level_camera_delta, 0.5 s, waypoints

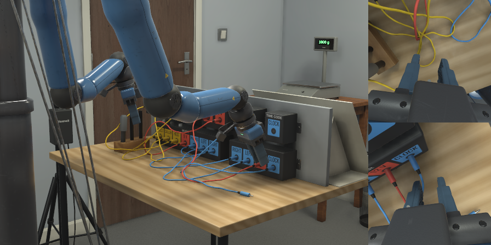R 241 417 1562, 39 91 15, 36 0 -93, 28. L -179 348 1880, 26 96 3, 11 0 -99, 34. Base. Camera 500, 0 19 98, 100 0 0

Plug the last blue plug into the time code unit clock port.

R459508451500564505500 L500500500
